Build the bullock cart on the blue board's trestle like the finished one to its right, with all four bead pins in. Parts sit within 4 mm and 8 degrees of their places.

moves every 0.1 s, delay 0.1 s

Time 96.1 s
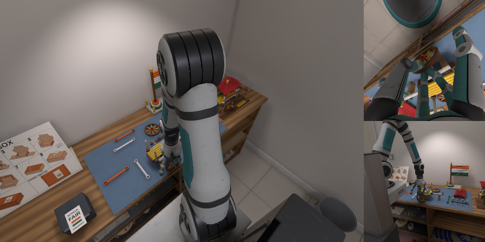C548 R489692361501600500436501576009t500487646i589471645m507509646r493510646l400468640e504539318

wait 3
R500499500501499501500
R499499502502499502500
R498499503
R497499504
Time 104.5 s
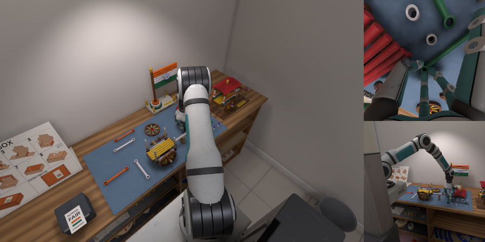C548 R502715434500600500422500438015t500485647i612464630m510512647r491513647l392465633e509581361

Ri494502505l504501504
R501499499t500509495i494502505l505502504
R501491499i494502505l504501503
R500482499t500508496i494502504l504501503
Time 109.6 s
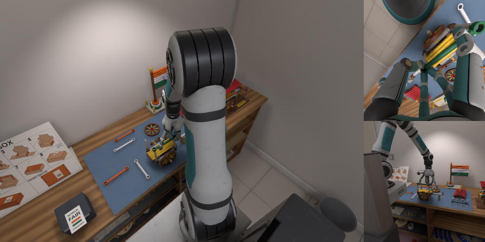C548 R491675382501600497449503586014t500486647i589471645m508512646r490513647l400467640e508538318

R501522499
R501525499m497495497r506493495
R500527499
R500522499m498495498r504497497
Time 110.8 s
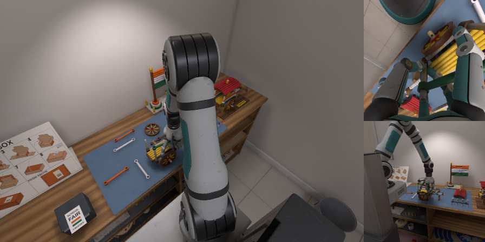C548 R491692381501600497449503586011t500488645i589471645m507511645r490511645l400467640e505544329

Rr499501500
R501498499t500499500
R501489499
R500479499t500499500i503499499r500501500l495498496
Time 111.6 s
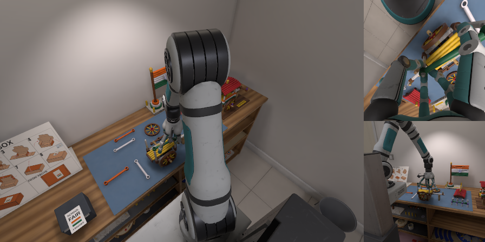C548 R490678381501600497450503586019t500483645i598468640m510514645r489514646l399467639e507539318

R477477489500520500500i508498494m501500501r500501501
R470488485500526500500t500501500i504499496m500499500r501500500l494498494
R466499483501530499500t500505498i499500501m498496498r503497498l497499497
R464506482501532499500t500501500i502499498m500499500r501499500l496498496
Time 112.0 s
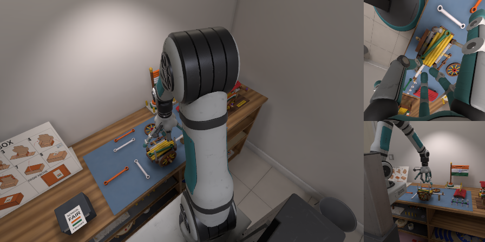C548 R480668376500600498477502597022t500481646i611464631m511515646r489516647l392465633e507535309

R463509481501533500500t500501500i501500500m499499500r501498500
R463510481501533501500t500498501i502500498m501501501r499501501
R464511481500533501500t500501500i501500500m499500500r501499500l497499497
R465514482500533501500t500500501m500500501r500500501l497499497
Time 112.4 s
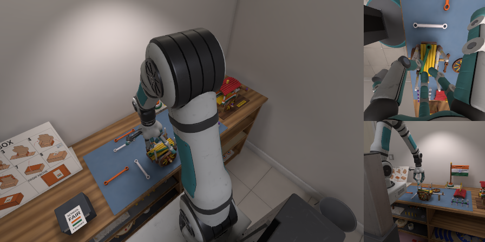C548 R464672368501600499526500597018t500483646i612464630m510514646r490514646l390464632e501536309

R466522483501531501500t500502499i499500501m499499499r501498499l498500498
R470530484501528501500t500499500i499500500m500500501r500501500l496499496
R479539489500520501500i501499499
R488546493500512501500t500499501i502499498r499501501l496499496
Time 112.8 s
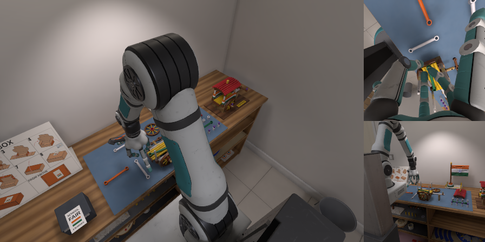C548 R449681360501600500567500574017t500484646i611464631m510514646r490513646l390464632e491540312

R495546497500506501500i503499497
R500540499l498499498
R502529500m500500499
R502519500l497499497
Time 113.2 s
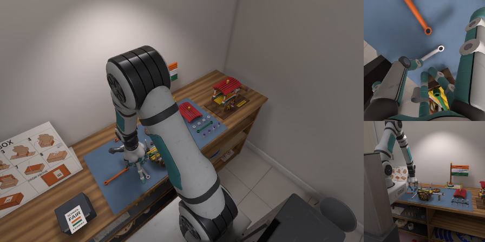C548 R445703358500600499575500566019t500483647i612464630m510514647r489514647l390464631e478551324

R502509500
hold
hold
hold
hold
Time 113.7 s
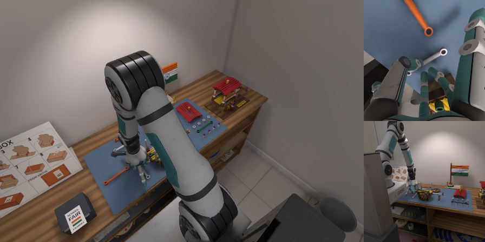C548 R445707359500600500575500566019t500483647i611464631m510514646r489514647l389464631e477553325

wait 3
R504508500
R506516500
R505518500
R503515500t500502500m499499500r502498499l498500498
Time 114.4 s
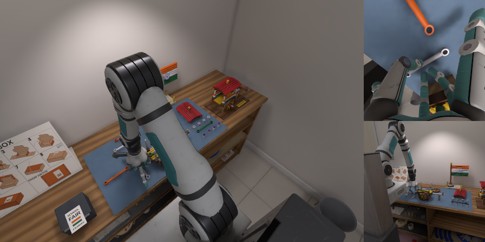C548 R446710359500600500575500566019t500483647i611464631m510514646r489514647l389464631e476555328

R502509499t500505500m498497500r504495499
R502503499t500505500r503496500
R502501499t500505500m497496500r503496500
R501501500t500502500m497496500r500499500
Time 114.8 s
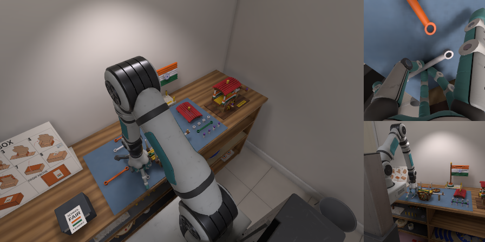C548 R447715359500600500575500566012t500487647i611464631m509512646r492511647l390465632e474558330

Rm500499500r501499499
Rt500505497i500500499m499498498r503496497l498499498
Rt500508495i498501502m497495496r505494496l501500501
Rt500509495i495502505m496494496r505493496l505501504
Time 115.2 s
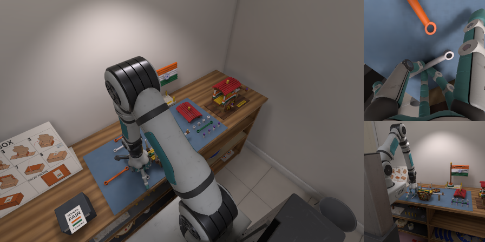C548 R447715359500600500575500566009t500488647i610464632m508511646r493510647l390465632e474558330

R501499500i494502505l506502505
R500491499i494502505l506502505
R499482498i495502504l506502504
R499475498
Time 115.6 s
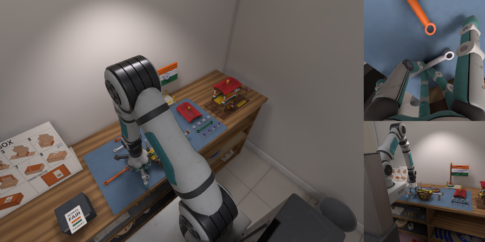C548 R447713358500600500575500566008t500489646i603466637m507511646r493510647l397467637e474557329

R500470499i497501502l503501502
R501462500l505502503
R501454500500501500500
R502450501500502500500i498500501l504501503
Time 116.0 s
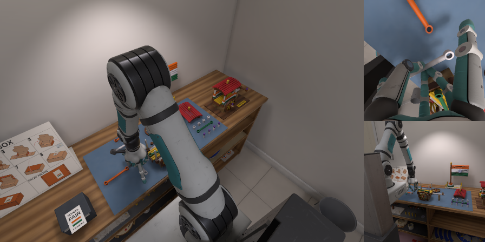C548 R446695358500600500575500566008t500489646i600468640m507511646r493510647l403469642e483546319

R504449501500504500500l504501502
R511452503500512499500i497501502l502500501
R517458506500521499500l499500499
R521468508500528500500i498501501l501500500
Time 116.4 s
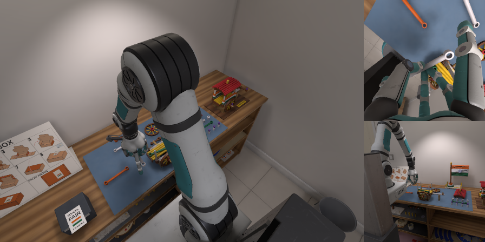C548 R449676359500600501584500555008t500489646i597468642m507511646r493510647l406470644e493538310

R524478509500531500500
R525485510499532500500
R525490509500532500500i498501501r503493495l503501501
R525492509500532500500
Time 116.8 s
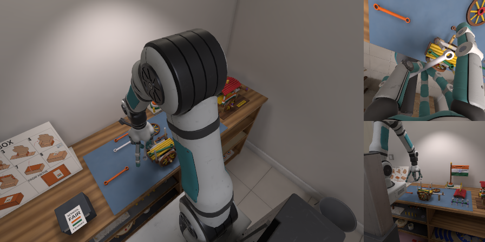C548 R460667364500600500600500504008t500489646i595469643m507511646r493510646l408470644e503534303

R525493509500532500500
R525494509500532499500i497501501m497494496r504493496l501501501
R525494509500532499500
R525495509501532500500
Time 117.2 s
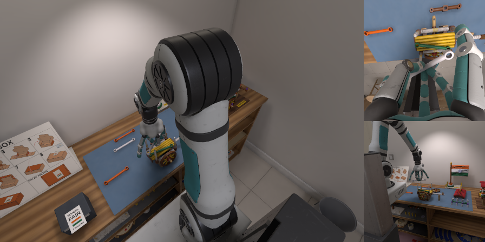C548 R470665368500600500592500462008t500489646i592470644m507510646r493510646l410471645e506533302

R523497508501530500500i498501501l501500500
R519505506500524500500
R513513504500517500500
R507517502500509499500
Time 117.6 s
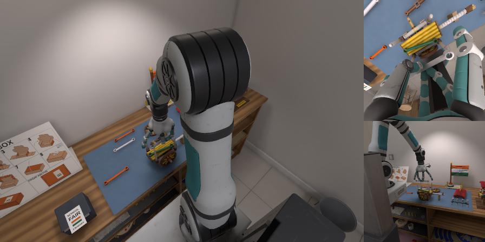C548 R479667371500600500567500426008t500489647i590471645m507510646r493510646l411471645e508533304

R503515501
R501509500
hold
hold
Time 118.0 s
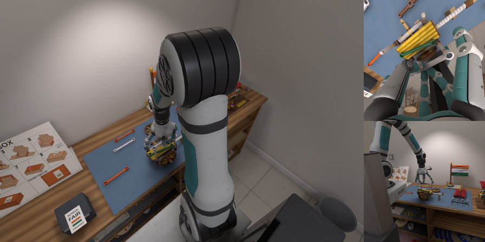C548 R480671372501600500565500424008t500489647i590471645m507510646r493510646l411471645e507534307

hold
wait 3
R500500499500499501500
R500501499500497502500i499500500r503493497
R500502499
